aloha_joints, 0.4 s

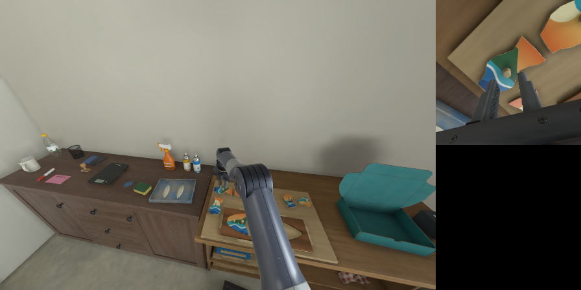R joints -24 66 40 0 75 47, 641 256 70, -1 0 -100, -39 -92 0, 29. Torso joints 534. Base. Camera 31 172 732, 84 16 -52, 19 -98 0
[-0.413, 1.150, 0.697, 0.007, 1.303, 0.813, 0.26, 0.534, 0.000, 0.000, 0.000]

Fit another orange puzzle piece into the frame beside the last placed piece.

[-0.414, 1.166, 0.679, 0.005, 1.297, 0.836, 0.26, 0.534, 0.000, 0.000, 0.000]
